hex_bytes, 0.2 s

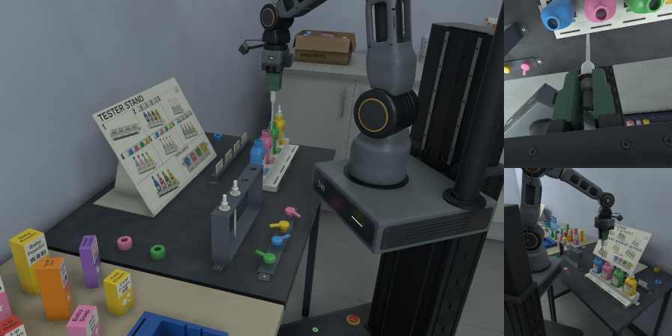R 71 316 1207, 0 100 -1, 29 1 96, 13. Base. Camera 609, 1 44 90, 100 -2 0

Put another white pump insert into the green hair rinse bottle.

81BA527ED800800800EB3800800800
